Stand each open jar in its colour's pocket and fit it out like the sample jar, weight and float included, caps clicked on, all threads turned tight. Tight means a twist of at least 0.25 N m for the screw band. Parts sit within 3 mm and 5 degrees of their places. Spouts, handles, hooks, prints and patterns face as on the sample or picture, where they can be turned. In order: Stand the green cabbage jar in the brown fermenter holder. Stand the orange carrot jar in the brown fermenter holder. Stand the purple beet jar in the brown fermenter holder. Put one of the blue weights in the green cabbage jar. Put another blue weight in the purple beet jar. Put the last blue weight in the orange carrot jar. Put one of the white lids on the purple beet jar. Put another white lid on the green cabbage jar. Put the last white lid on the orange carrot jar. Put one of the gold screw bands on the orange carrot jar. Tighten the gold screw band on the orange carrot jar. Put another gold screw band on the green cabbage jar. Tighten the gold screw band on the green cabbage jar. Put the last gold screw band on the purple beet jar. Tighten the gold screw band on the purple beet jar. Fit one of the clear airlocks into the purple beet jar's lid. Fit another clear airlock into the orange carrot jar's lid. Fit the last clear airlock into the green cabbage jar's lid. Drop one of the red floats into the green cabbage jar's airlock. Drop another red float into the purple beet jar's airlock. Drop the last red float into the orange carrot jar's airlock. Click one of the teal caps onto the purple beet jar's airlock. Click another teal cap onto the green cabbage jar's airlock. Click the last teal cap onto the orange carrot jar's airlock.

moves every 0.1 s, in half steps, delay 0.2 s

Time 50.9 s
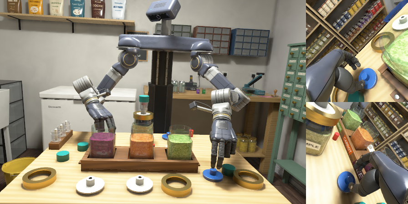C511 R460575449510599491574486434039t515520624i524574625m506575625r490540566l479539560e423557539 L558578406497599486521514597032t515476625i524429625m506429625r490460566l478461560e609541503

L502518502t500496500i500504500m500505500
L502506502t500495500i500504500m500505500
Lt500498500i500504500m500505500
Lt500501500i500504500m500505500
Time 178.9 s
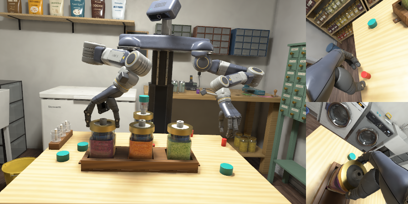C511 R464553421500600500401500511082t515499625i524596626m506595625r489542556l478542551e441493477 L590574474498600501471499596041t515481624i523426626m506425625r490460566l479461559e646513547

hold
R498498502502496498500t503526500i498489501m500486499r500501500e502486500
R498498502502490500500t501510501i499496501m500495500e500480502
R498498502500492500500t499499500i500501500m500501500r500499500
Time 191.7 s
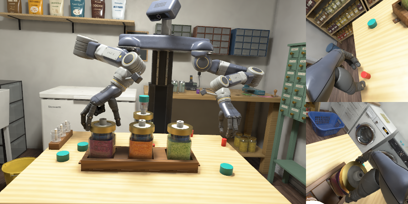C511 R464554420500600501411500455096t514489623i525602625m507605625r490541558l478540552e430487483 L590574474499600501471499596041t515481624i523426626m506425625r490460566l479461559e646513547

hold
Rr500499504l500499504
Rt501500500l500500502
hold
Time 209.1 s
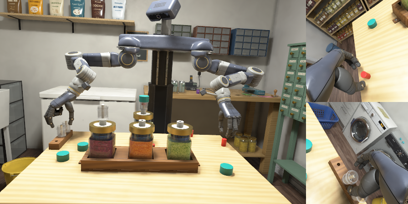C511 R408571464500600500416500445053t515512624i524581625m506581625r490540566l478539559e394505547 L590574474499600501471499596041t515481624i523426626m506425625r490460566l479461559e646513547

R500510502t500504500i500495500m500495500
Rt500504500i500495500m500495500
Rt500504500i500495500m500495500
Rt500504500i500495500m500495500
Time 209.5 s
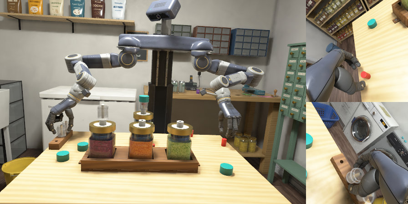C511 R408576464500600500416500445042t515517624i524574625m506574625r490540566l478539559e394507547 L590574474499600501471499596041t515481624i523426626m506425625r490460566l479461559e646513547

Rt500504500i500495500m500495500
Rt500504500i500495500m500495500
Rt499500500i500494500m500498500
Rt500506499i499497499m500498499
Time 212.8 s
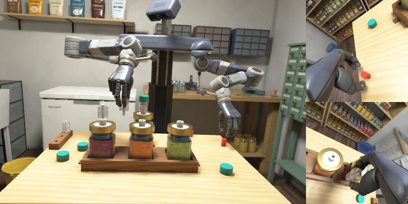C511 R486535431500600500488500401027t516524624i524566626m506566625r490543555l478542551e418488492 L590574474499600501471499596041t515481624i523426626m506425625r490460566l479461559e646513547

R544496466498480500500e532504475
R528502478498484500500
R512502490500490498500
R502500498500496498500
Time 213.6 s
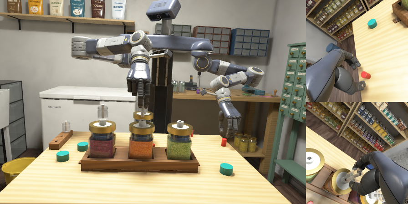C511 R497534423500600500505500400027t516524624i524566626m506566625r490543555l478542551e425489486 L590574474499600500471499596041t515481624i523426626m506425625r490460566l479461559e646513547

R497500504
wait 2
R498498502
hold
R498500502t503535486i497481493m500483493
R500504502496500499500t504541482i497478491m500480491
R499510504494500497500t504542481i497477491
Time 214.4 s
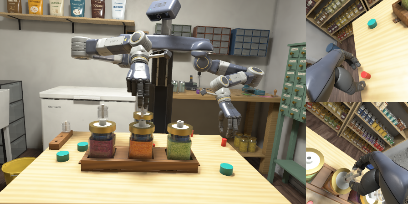C511 R497534423500600500505500400027t515524624i524566626m506566625r490543555l478542551e425489486 L590574474499600501471499596041t515481624i523426626m506425625r490460566l479461559e646513547

R499516504m498479490
R500518502t505542481
R500520502
R500520502
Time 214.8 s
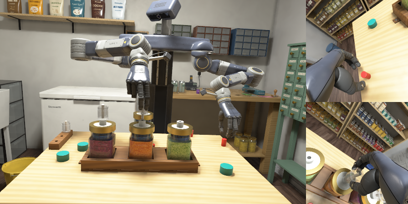C511 R497537423502600498505497400026t514525624i526565625m505567625r490543555l478542551e424491487 L590574474499600500471499596041t515481624i523426626m506425625r490460566l479461559e646513547

R498524502
R498530502
R498534502
R496536501
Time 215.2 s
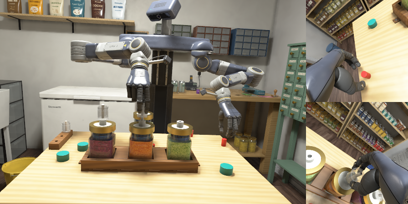C511 R497540423502600497505497400026t514525624i526565625m504566625r490543555l478542551e424493486 L590574475499600500471499596041t515481624i523426626m506425625r490460566l479461559e646513547

R496534501t507542481i494478491
R495530503e500506500
Rt506542481i496480492
hold
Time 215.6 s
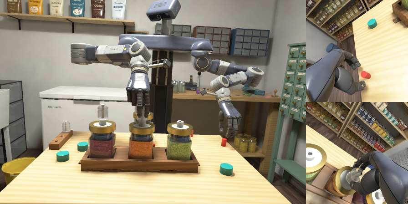C511 R497543423502600496505496400026t514524624i524565625m504566624r490543555l478542551e424494486 L590574475498600500471499596041t515481624i523426626m506425625r490460566l479461559e646513546

R495524503
hold
Rt504533488i496485495m501485494
R495512503t501512498i498495499m501495499
R495504503t500499500i500501500m500501500
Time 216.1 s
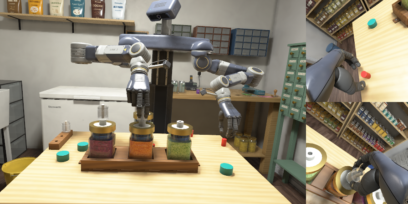C511 R497543423502600496505496400026t514524624i526565625m504566624r490543555l478542551e424494487 L590574475498600500471499596041t515481624i523426626m506425625r490460566l479461559e646513546

R497502504t500498500i501502500m500501500
Rt500497500i501503500m499503500
R497496506t500497500i500503500m499504500
R497486504t501490499i499511500m501513500r500498504l500498504
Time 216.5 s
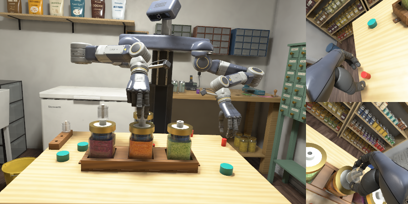C511 R497543423502600498505498400031t514521624i526567625m504568624r490543555l478542551e424494486 L590574474499600501471499596041t515481624i523426626m506425625r490460566l479461559e646513547

R500470502t501486500i499517500m502518501l500499503
R500456502i499514500m502513501r500498507l501498506
R500448502t500495500i499508500m502506500r500499504l501500503e506470499
R493448505500502500500t500499500m501501500r500500504l500500503
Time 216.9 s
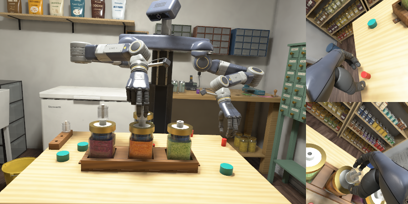C511 R497539423502600497505497400057t515510624i525582625m505583625r490541559l478541554e424492487 L590574474499600500471499596041t515481624i523426626m506425625r490460566l479461559e646513547

R462466525500514500500i499501500r500500502l500500502
R428488546500526500500r500500502
R413502553500532500500r500500502e448490549
R411510555502532500500l500500501e449490553
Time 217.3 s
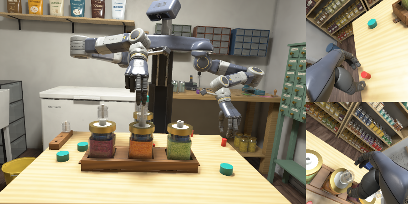C511 R489530428501600497495497400064t515507624i524586625m506586625r490541564l478540558e419487491 L590574474498600501471499596040t515481624i523426626m506425625r490460566l479461559e646513547

R413516555502532500500r500499501
R415520554502532500500
R415520554502532500500l501499501
R415520554502532500500e458506564
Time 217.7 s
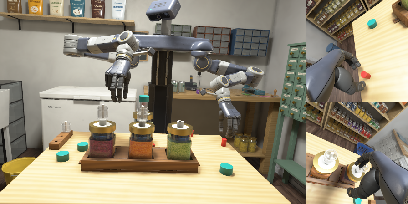C511 R472533438501600498473498404064t515507624i524586625m506586625r490540566l478540559e407487504 L590574474499600500471499596041t515481624i523426626m506425625r490460566l479461559e646513547

R415522554502532500500e463500567
R415524554502532502500
R415524554502530502500
R417526554500530500500
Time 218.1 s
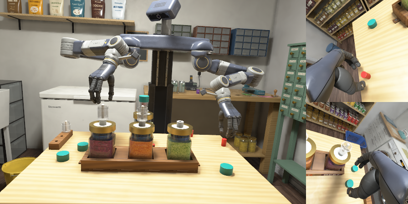C511 R453538450501600498451499413064t515507624i524586625m506586625r490540566l479539560e399489519 L590574474499600501471499596041t515481624i523426626m506425625r490460566l479461559e646513547

R417528552500532500500e481512574
R417530552502532500500e485510575
R417534552502532500500e488510577
R419536552502532500500
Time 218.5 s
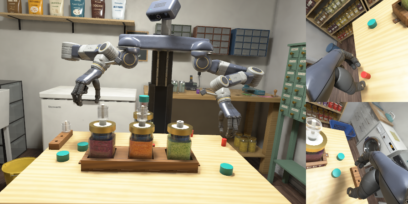C511 R435544461500600498431499428064t515507624i524586625m506586625r490540566l479539560e394492537 L590574474499600500471499596041t515481624i523426626m506425625r490460566l479461559e646513547

R421540551502532500500
R424544547500532502500
R437546539500530502500e502518541
R453544531502528500500
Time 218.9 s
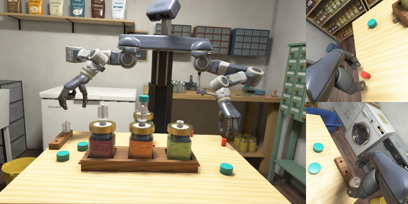C511 R417553473500600500416500446064t515507624i524586625m506586625r490540566l479539560e393497553 L590574474499600500471499596041t515481624i523426626m506425625r490460566l479461559e646513547

R471540520502526500500
R484532510500522502500
R495518505500514502500
hold
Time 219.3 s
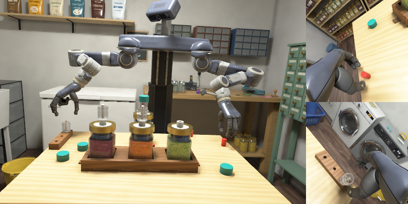C511 R407563478500600500406500467064t515507624i524586625m506586625r490540566l479539560e394502555 L590574474499600501471499596041t515481624i523426626m506425625r490460566l479461559e646514546

hold
hold
hold
hold
R502498500
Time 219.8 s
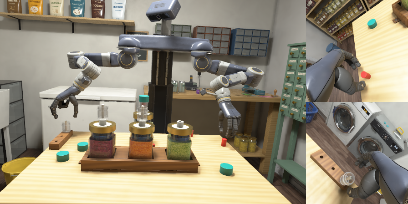C511 R407564478499600500405499469064t515507624i524586625m506586625r490540566l479539560e394502554 L590574474499600501471499596041t515481624i523426626m506425625r490460566l479461559e646514546

hold
hold
hold
R499516504500500498500t500506500i500494500m500495500
R499534504
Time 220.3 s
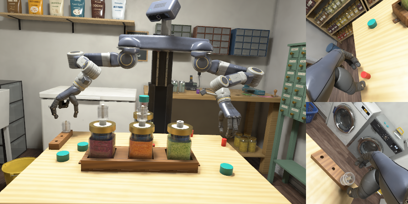C511 R407564478499600500405499469064t515507624i524586625m506586625r490540566l479539560e394502554 L590574474499600501471499596041t515481624i523426626m506425625r490460566l479461559e646514546

R499544504t500506500i500494500m500495500
R500544502t500505500i500495500m500495500e503520496
R500536502i500495500m500495500e500512500
R502524502t500504500i500495500m500495500e500508498
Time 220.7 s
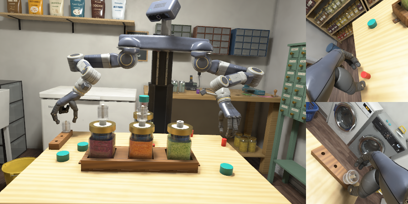C511 R407573479500600500405500469048t515515624i524578625m506579625r490540566l479539560e394507554 L590574474499600501471499596041t515481624i523426626m506425625r490460566l479461559e646513546

R502512502t500504500i500495500m500495500
Rt500504500i500496500m500495500
Rt500504500i500496500m500495500
Rt500504500i500496500m500495500
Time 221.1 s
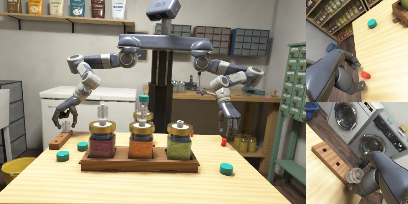C511 R407576479500600500405500469039t515519624i524573625m506573625r490540566l479539560e394508554 L590574474499600501471499596041t515481624i523426626m506425625r490460566l479461559e646513547

Rt500504500i500496500m500495500
Rt500504500i500496500m500495500
Rt500499500i500495500m500499500
Rt501510498i499496499m500495498r500501499l500500499
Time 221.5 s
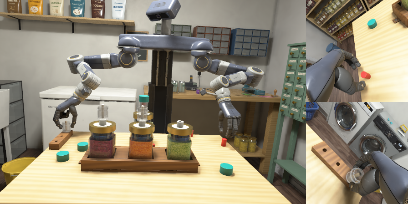C511 R407576479500600500405500469031t515522624i524568625m506568626r490540566l479539560e394508554 L590574474499600501471499596041t515481624i523426626m506425625r490460566l479461559e646513547

Rt502523494i499491497m500490496r500500497l500500497
Rt503532489i498487495m500486494
Rt503530490i498486496r500500497l501500497
Rt503530490i498485496m499484494r500500497l501501497
hold
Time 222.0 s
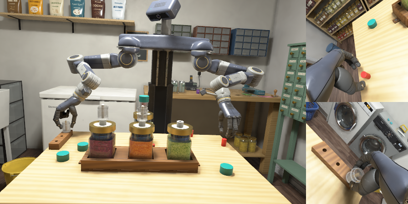C511 R407576479500600500405500469027t515525624i524568625m506567625r491540563l479539557e394508554 L590574474499600501471499596041t515481624i523426626m506425625r490460566l479461559e646513547

Ri498484495r500500497l500500498
R500498502l500500498
R500490502r499500497l500500498
R500482502
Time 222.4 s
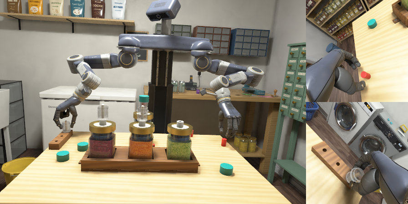C511 R407576479500600500405500469027t515524624i524567625m505567625r491540559l479540553e394508554 L590574474499600501471499596041t515481624i523426626m506425625r490460566l479461559e646513547

R502472502
R508462501498498500500t502530490m501485494r500501499l500501499
R540454492500486500500
R573452483500474500500e496478457
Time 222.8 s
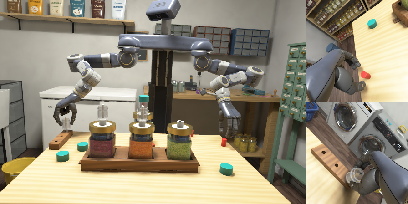C511 R409569478500600500406500467027t515524624i524567625m506567625r490540557l479540552e394506554 L590574474499600501471499596041t515481624i523426626m506425625r490460566l479461559e646513547

R594456478500468500500r500502499l500501499e495478443
R598460479500468500500e500488431
R599464477500468500500e504494424
R597464474500468498500e511488415
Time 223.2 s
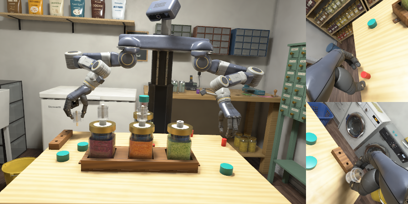C511 R427560474500600500414500448027t515524624i524567625m507567625r490542556l478541551e394502542 L590574474499600501471499596041t515481624i523426626m506425625r490460566l479461559e646513546

R597466474500468498500e518486410
R597466472500466500500
R596466470500468500500
R596468468500468498500e538486411
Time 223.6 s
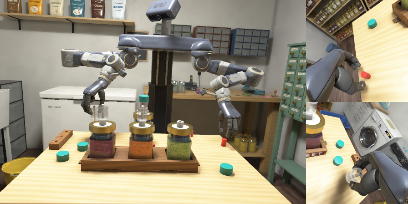C511 R451552467500600500432500426027t515524624i524567625m507567625r490542556l478542551e397499523 L590574474499600501471499596041t515481624i523426626m506425625r490460566l479461559e646514546

R596468466500468498500
R595468464498468500500
R593470462498468500500e549486429
R591470459500468498500e556480436
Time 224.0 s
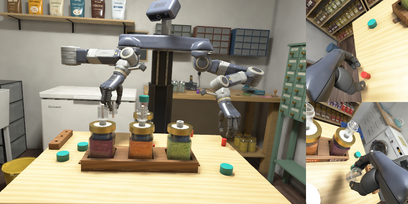C511 R469546460500600500449500414027t515524624i524567625m507567625r490542556l478542551e407497503 L590574474499600501471499596041t515481624i523426626m506425625r490460566l479461559e646513547

R591470457500468498500e555482442
R592470455498468500500t504530490r499501499
R590472455498466500500
R588474453500468498500
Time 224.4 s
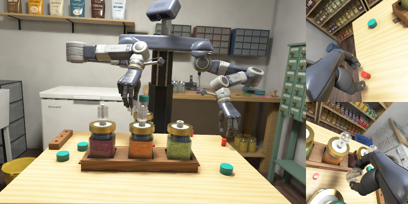C511 R490540450500600500472500404027t515524624i524567625m507567625r490542556l478542551e420493490 L590574474499600500471499596041t515481624i523426626m506425625r490460566l479461559e646513547

R588476451500468498500e558488462
R589476449498468500500
R587478447498468500500
R583482446498468498500
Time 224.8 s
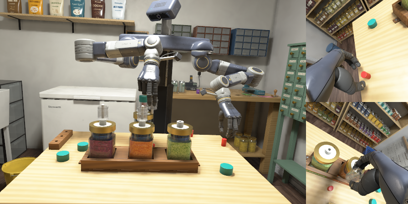C511 R510534438500600501497501400027t516524624i524567625m507567625r489543556l478542551e434490481 L590574474499600500471499596041t515481624i523426626m506425625r490460566l479461559e646513547

R574490451498470498500e552500480
R561498459498472500500
R541506470498472500500
R523512481498476498500
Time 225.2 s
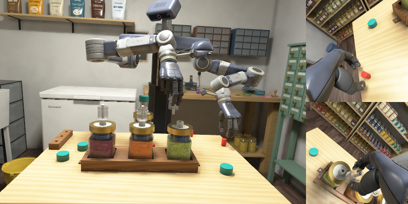C511 R527532427500600501520501402027t516524624i524567625m507567625r489543556l478542551e446490475 L590574474498600501471499596041t515481624i523426626m506425625r490460566l479461559e646513547

R509510493498486498500
hold
hold
hold
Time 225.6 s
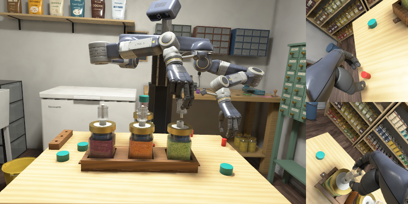C511 R531534425500600500532500405027t516524624i524567625m507567625r489543556l478542551e448493475 L590574474499600501471499596041t515481624i523426626m506425625r490460566l479461559e646513547

hold
R496500501
R494500501
hold
hold
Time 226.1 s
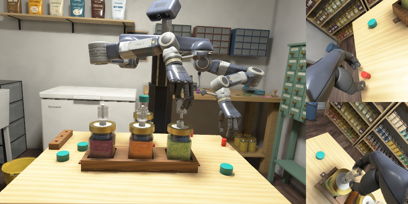C511 R530534424500600500531500405027t516524624i524567625m507567625r489543556l478542551e447493475 L590574474499600501471499596041t515481624i523426626m506425625r490460566l479461559e646513547

hold
R499504506498500500500t505539483i497480493m499480491
R499512508496500501500t505541481i497479492m498479490
R497516506t505542481m498479490
R498518502i496478492
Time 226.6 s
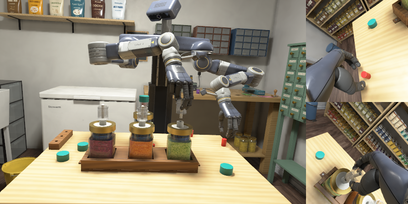C511 R530535425500600499531499405026t516525624i525567625m506567625r489543556l478542551e447494475 L590574474499600501471499596041t515481624i523426626m506425625r490460566l479461559e646513547

R498520502
R497520504
R497524504
R498530502e500508500
